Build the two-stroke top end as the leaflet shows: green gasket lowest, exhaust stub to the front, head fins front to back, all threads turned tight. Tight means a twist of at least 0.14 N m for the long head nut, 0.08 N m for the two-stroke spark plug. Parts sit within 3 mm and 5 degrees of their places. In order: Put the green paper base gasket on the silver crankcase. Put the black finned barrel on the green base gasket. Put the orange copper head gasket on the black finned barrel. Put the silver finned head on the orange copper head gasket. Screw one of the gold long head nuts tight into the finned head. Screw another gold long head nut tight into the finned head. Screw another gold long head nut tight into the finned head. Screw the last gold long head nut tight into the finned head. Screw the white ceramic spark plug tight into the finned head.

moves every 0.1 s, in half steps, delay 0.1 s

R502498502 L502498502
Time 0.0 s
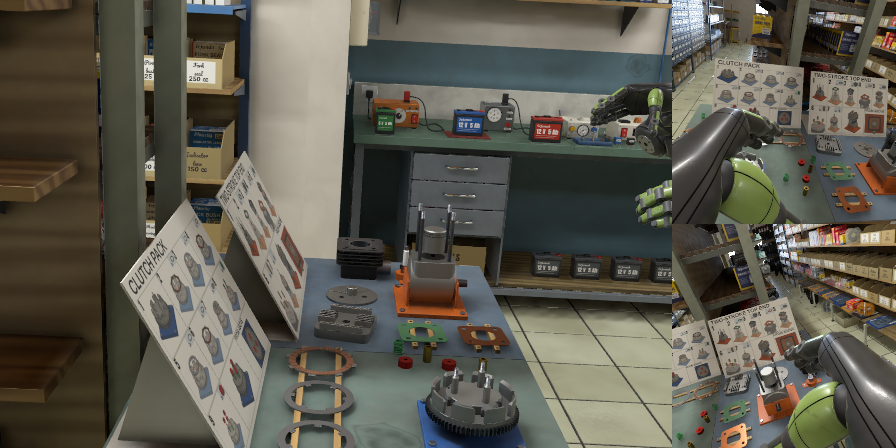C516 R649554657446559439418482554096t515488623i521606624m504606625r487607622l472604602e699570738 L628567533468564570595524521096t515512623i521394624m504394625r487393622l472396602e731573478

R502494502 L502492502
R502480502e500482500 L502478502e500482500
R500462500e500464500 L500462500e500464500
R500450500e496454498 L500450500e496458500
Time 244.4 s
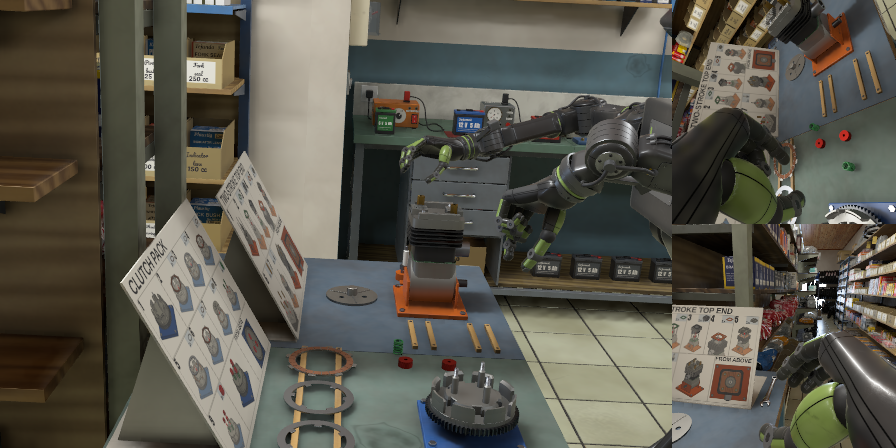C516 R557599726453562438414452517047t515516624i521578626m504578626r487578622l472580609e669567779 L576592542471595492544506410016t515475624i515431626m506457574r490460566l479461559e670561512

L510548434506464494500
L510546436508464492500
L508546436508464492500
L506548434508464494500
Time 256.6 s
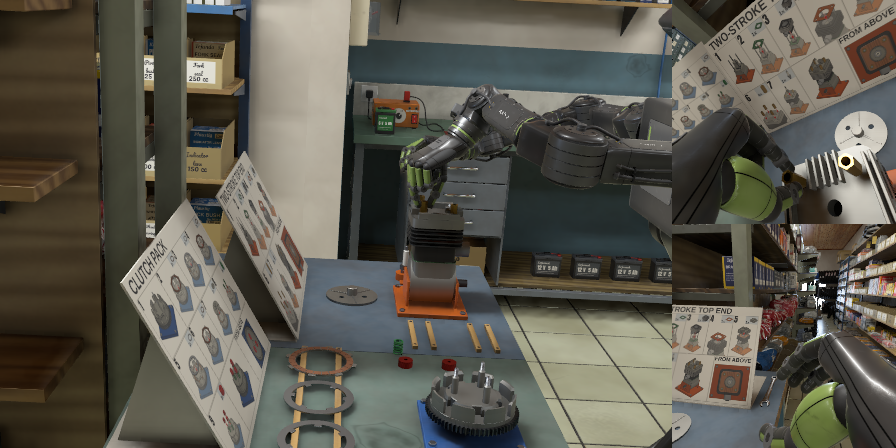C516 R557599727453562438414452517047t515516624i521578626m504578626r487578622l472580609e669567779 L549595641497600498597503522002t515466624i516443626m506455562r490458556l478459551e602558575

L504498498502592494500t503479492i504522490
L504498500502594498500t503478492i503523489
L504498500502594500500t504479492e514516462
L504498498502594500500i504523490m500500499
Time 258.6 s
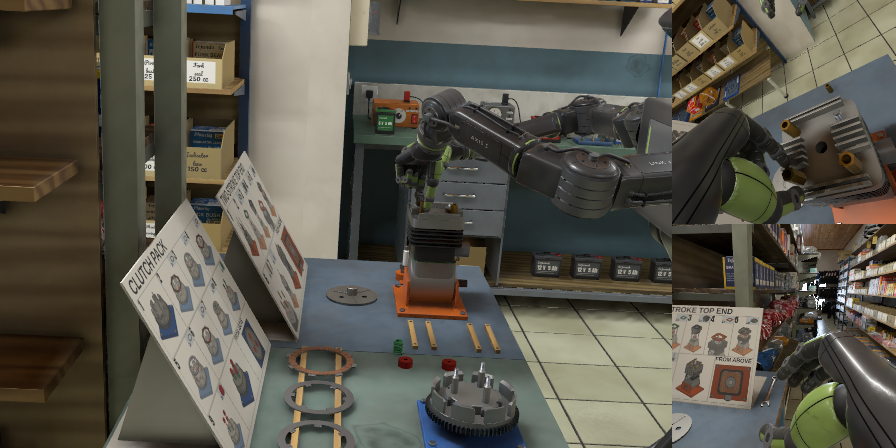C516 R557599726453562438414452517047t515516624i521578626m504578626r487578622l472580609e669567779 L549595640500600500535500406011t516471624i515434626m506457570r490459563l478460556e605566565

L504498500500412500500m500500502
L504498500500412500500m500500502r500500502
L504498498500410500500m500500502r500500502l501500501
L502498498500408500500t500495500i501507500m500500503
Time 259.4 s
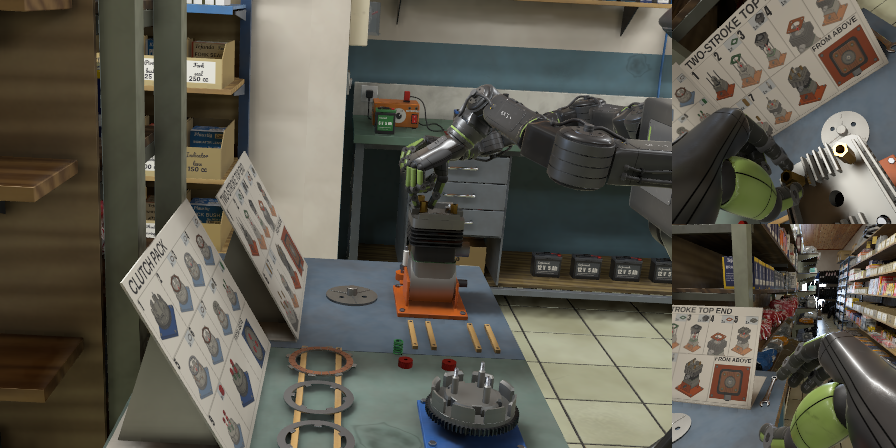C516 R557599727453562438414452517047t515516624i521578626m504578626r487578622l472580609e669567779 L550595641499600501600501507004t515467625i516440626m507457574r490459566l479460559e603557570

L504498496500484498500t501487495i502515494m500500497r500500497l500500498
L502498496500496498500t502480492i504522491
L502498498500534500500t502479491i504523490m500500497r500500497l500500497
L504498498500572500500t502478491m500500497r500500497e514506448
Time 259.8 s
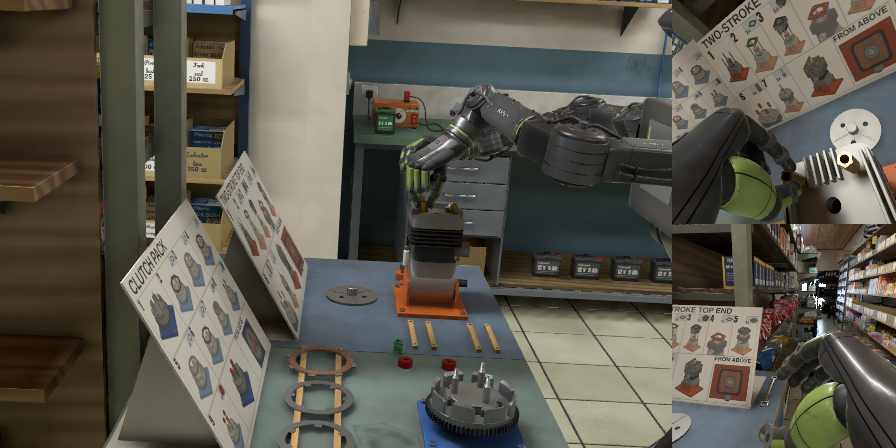C516 R557599727453562438414452517047t515516624i521578626m504578626r487578622l472580609e669567779 L550595640500600500598500520000t514465624i522444625m507457572r490459564l479460557e602557574

L502496498500590500500t507479492m500500497l501499498
L502496496500594500500t508479492m500500497r500500497l501499498
L502496496502594500500i502521491m500500497l500499498
L502496496502594500500m500500497r499500497l500500498
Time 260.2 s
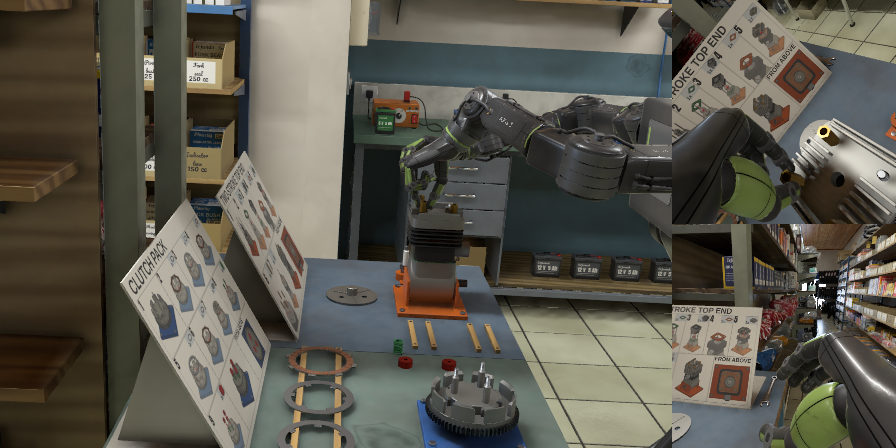C516 R557599727453562438414452517047t515516624i521578626m504578626r487578622l472580609e669567779 L550595641500600500590499456000t515465624i517443625m507456568r491459560l479459554e605559563

L502498498502594500500
L502498498502594500500i500522490m500500497r500499497l500500498
L502498498502594500500
L502498498502594500500
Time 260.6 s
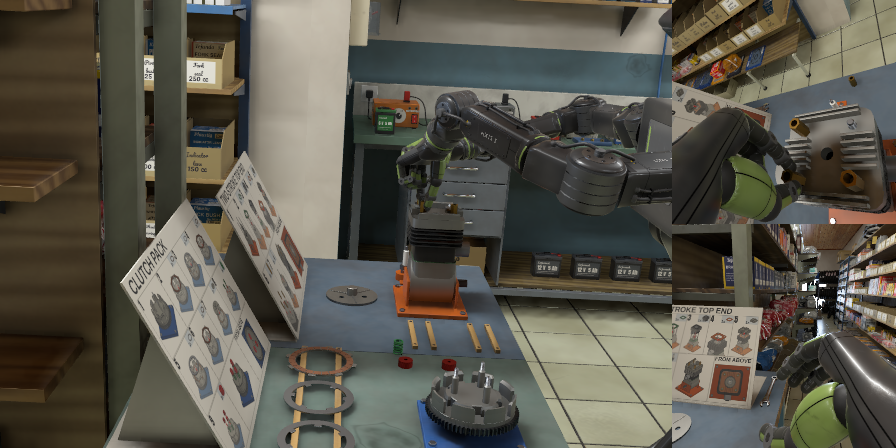C516 R557599727453562438414452517047t515516624i521578626m504578626r487578622l472580609e669567779 L550595641501600500541499409000t516465624i517443625m507456564r490459557l479459552e606564562

L500498496502594500500t504478491i504520491m500499499r499499499l500499499
L502498496502588500500t502483494i503516494
L502496496502560500500t500494498i501506498r500499500
L502496496500528500500t498501500i500499500m500501501r501501501l500501501
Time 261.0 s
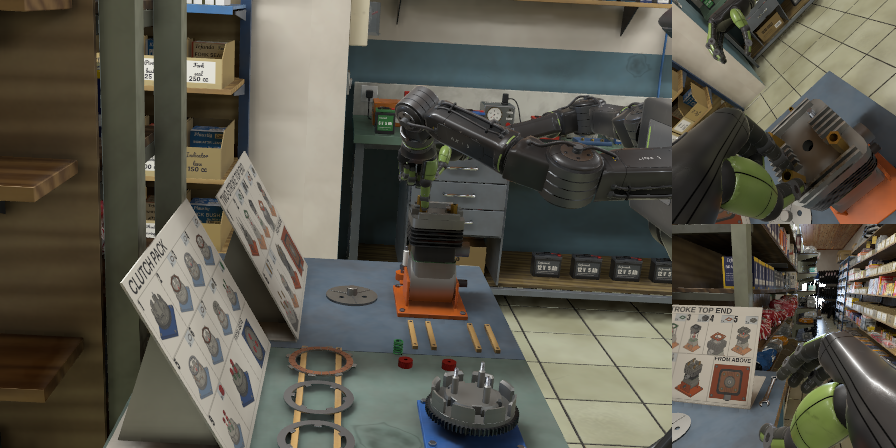C516 R557599727453562438414452517047t515516624i521578626m504578626r487578622l472580609e669567779 L550595641501600500484500401001t519465624i516443625m507456563r490458556l478458551e602565576

L504498496500512502500t498504500i499497500
L504498496500502502500t498505500i499496500e498490502
L502498498498468500500t497506500i499495499m500500502r500501502l501502502
L500498498498432500500t498503500m500500507r500501506l501501505
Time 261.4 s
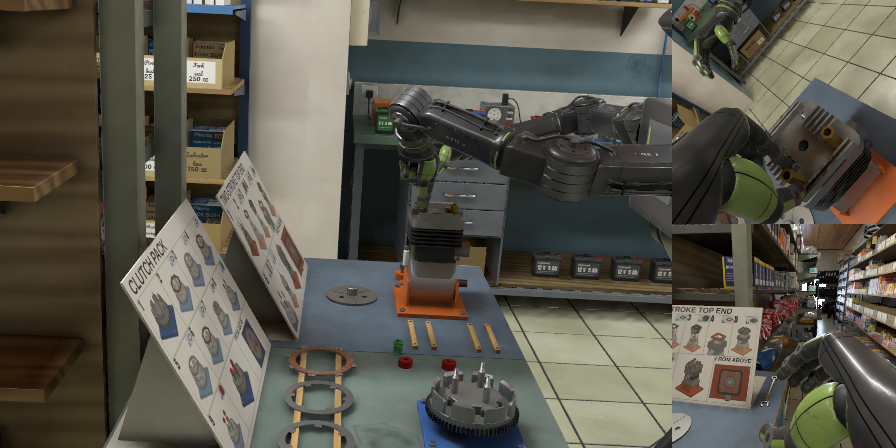C516 R557599727453562438414452517047t515516624i521578626m504578626r487578622l472580609e669567779 L550595641500600501470501404006t518469624i515439626m507457564r491459557l478459552e601563580

L504498496500414500500i500498500
L506498496500410500500t499500500m500500503l500500503
L504498498500410500500m500500502r499500502l500501502
L504498500500410500500m499500502r499500502l500500502e514476464
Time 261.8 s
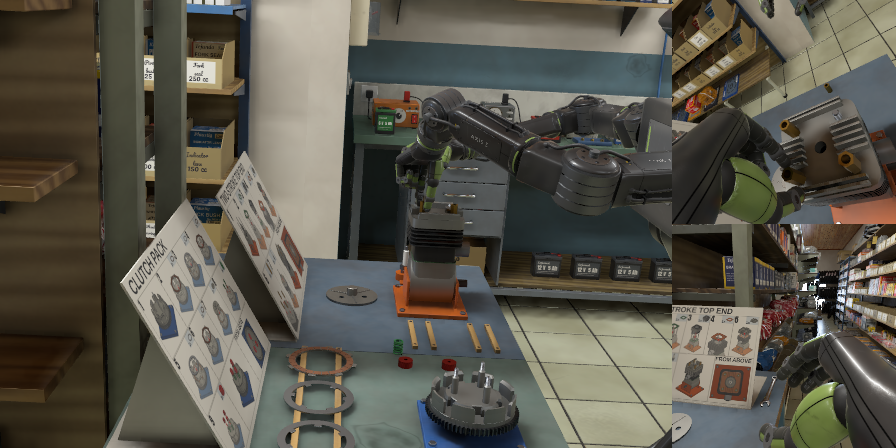C516 R557599726453562438414452517047t515516624i521578626m504578626r487578622l472580609e669567779 L549595640500600500527499404011t516472624i515435626m507457570r491460563l479461557e605565565

L504498500502410500500r500500502
L504496500502410500500m500500502r500500502l500500502
L502498498500410500500m500500502
L502498498500418500500
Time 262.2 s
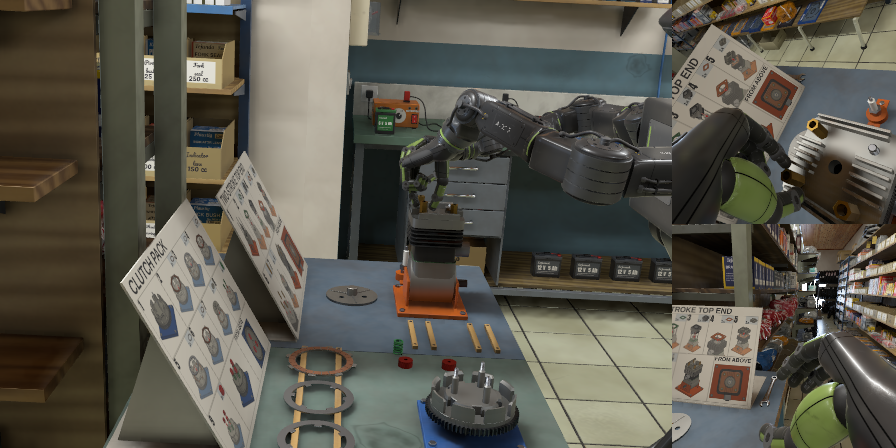C516 R557599727453562438414452517047t515516624i521578626m504578626r487578622l472580609e669567779 L550595641500600501585500447011t515472624i515435626m506457573r490460565l478461559e607560560

L502496498500448502500m500499501
L502496500500480500500
hold
L502498496
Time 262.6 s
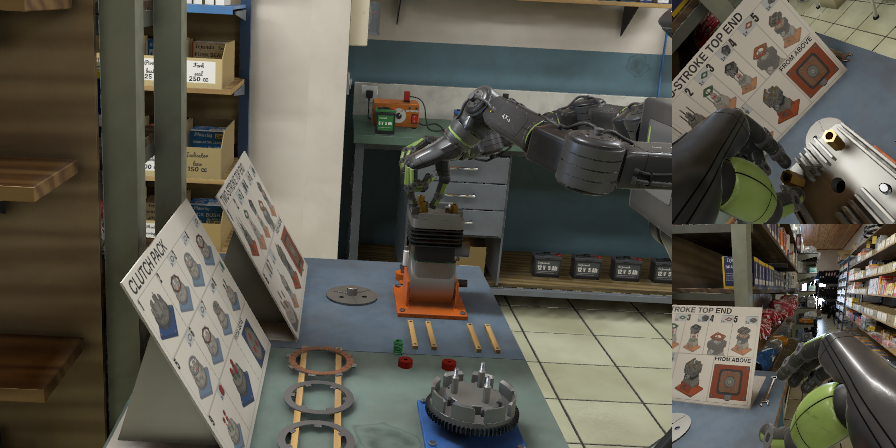C516 R557599727453562438414452517047t515516624i521578626m504578626r487578622l472580609e669567779 L550595641500600501597500477011t515472624i515435626m506456574r490460566l478461560e605557564

hold
hold
L504500500500536500500t500495500i500505500e506502486
L504500500498566500500
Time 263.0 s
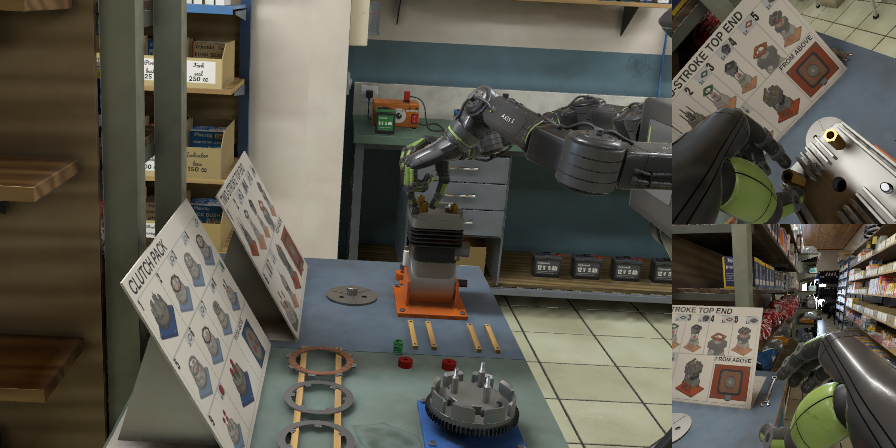C516 R557599727453562438414452517047t515516624i521578626m504578626r487578622l472580609e669567779 L550595640500600501597500477011t515472624i515435626m506456574r490460566l478461560e605557564

L502498496500546502500i501506500
L502496496502512500500t500496500i501506500
L502498498500494500500t500496500i501506500
L502498500500496500500t500498500i500501499
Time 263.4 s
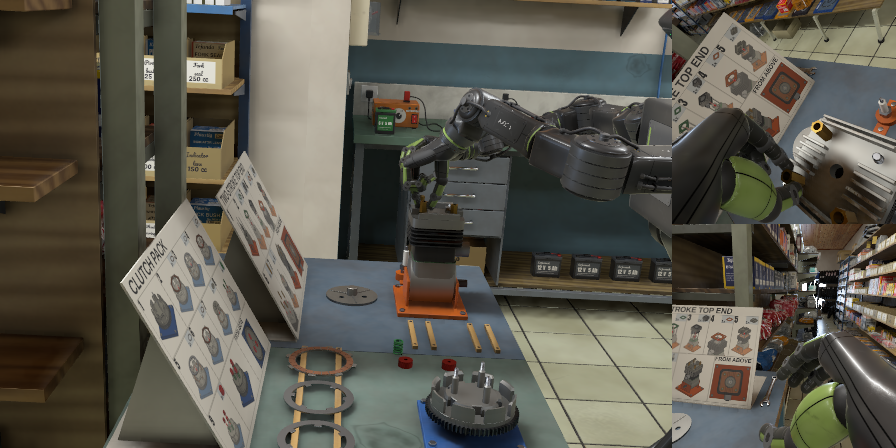C516 R557599727453562438414452517047t515516624i521578626m504578626r487578622l472580609e669567779 L550595641500600500586500450003t515466624i516441626m506456574r490460566l478461560e606559561

L504498498500530500500t500492497i501510496m500500499r500500499l501500499
L504500496500568500500t502483494i503518493m500500497r500500497l501500497
L502498496502588500500t503478491i505524490
L500498498502590500500m500500497r500500497l501500497
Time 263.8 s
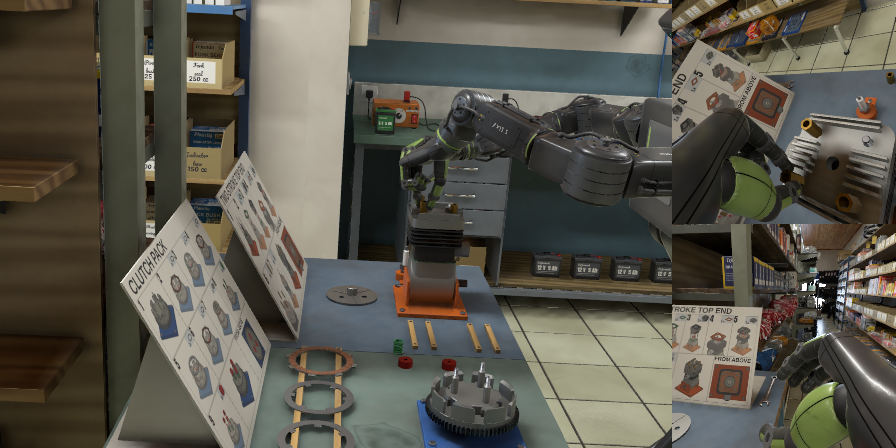C516 R557599727453562438414452517047t515516624i521578626m504578626r487578622l472580609e669567779 L550595641500600499567500426001t515465624i516442626m506456572r490460564l479461558e607560560

L500498498502590500500m500500497r500500497l501499497
L500498498502590500500m500500497r500500497
L500498498502590500500t501479492m500500497r500500497l500500498
L500498498500586500500t500484494i503517493l500500499
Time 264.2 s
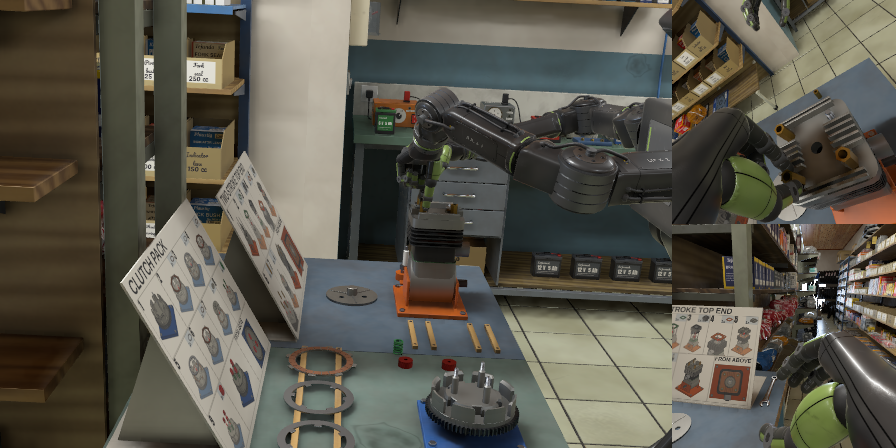C516 R557599727453562438414452517047t515516624i521578626m504578626r487578622l472580609e669567779 L550595641500600500507500400001t517465624i516443626m506456568r490460560l479460554e604565567

L502498498500558502500t500494498i501506498m500500501r500500501
L502498498500528502500t500501500i500499500l500500501e494484534
L502498496500512500500t499502500i499496500
L502498496498502500500t499504500i499495500
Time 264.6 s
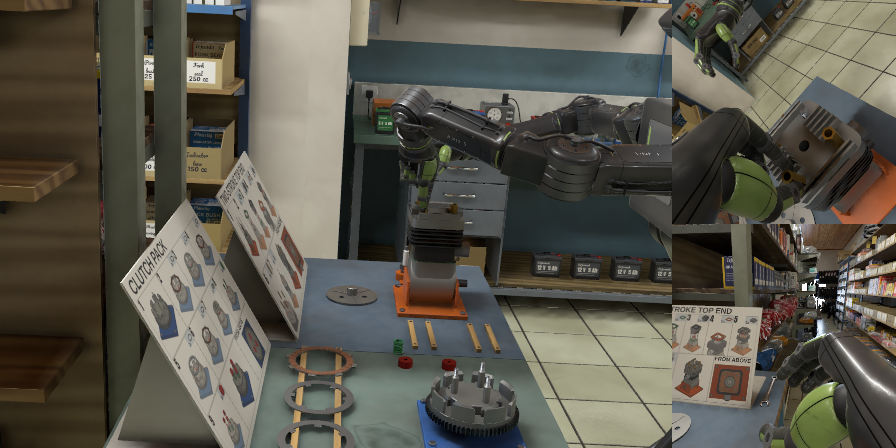C516 R557599727453562438414452517047t515516624i521578626m504578626r487578622l472580609e669567779 L550595641500600501471501404003t517467624i516441626m507456569r490460561l479461554e601563579

L502498498498468500500t498506500i499493500m500500502r500500502l500500502
L502496498498432500500t499503500i500495500m500501503l500500503
L504496494500414500500t499501500i500498500m500501504r500500502
L506498496500410500500m500500502r500500502e522494428
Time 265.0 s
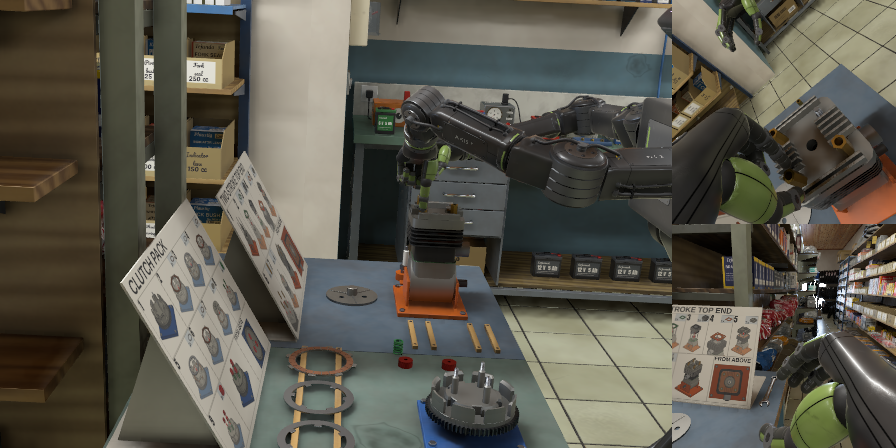C516 R556599727453562438414452517047t515516624i521578626m504578626r487578622l472580609e669567779 L549595641500600499502499400011t516472624i515435626m507456572r490460563l478461557e602564573

L506498498500410500500m500500502r500500502l500500502
L504496500500410500500r500500502
L504498500502410500500
L504498500502410500500r500499501l501500501
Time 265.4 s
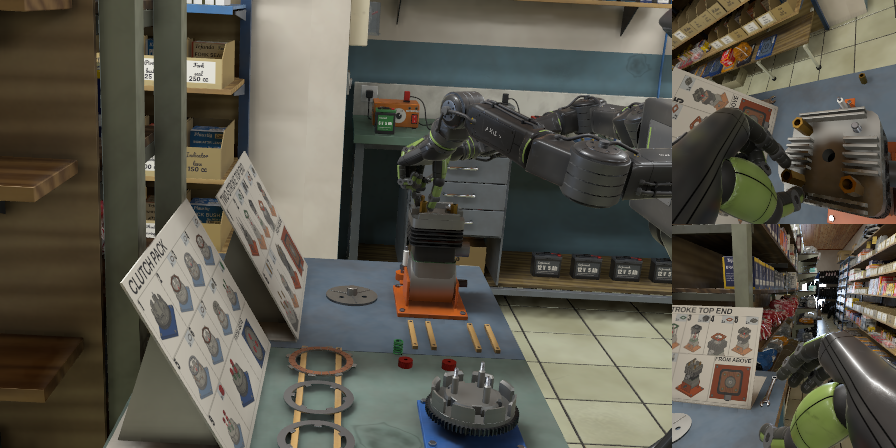C516 R557599727453562438414452517047t515516624i521578626m504578626r487578622l472580609e670567779 L550595641500600499563499423010t515472624i515435626m507457574r490460565l478461559e606561561

L502498498500410500500
L502498498500408500500t499495500i500506500
L502498498500402500500e482470556
L502498498498400500500t500496500i501506500
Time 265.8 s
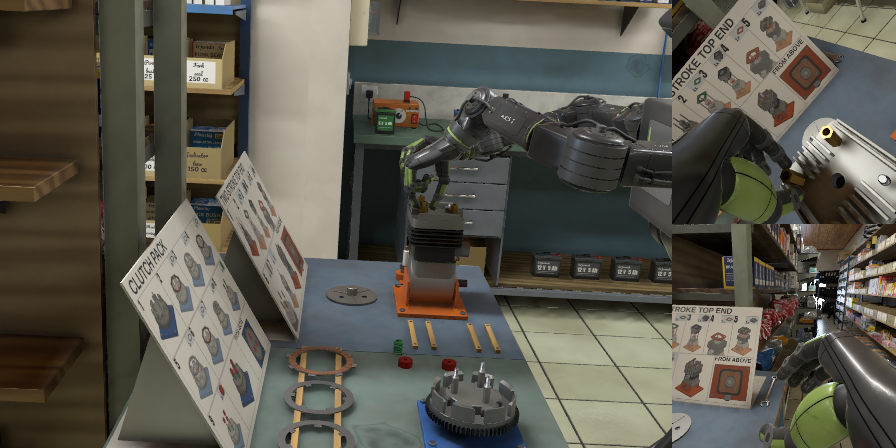C516 R557599727453562438414452517047t515516624i521578626m504578626r487578622l472580609e669567779 L550595641500600500598500479007t515469624i515438626m507457574r490460566l479461560e605556563

L502496498498430500500t500496500i500502499
L504498498498466500500t501497499i501506498
L504498496500486500500t501489496i502514495m500500498r500500498l500500498
L502498496500496500500t502482493i504521492m500500497r500500497
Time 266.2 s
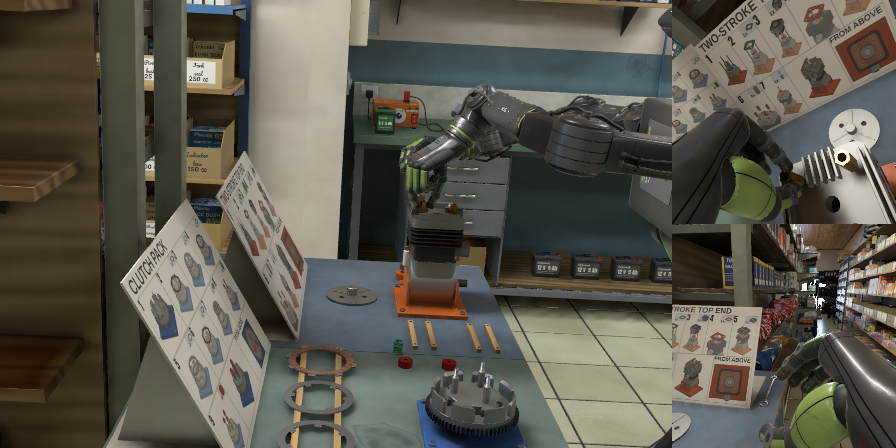C516 R556599727453562438414452517047t515516624i521578626m504578626r487578622l472580609e669567779 L550595641499600500598501522002t515466624i516441625m507457574r490460566l479461560e603552573

L504498498500532498500t502479492i504523491m500500497l500500497
L504498498500572498500m500500497r500500497
L504496498502590500500t504480492m500500497r500500497l501500498e518514438
L504498498502594500500m500500497l501499498
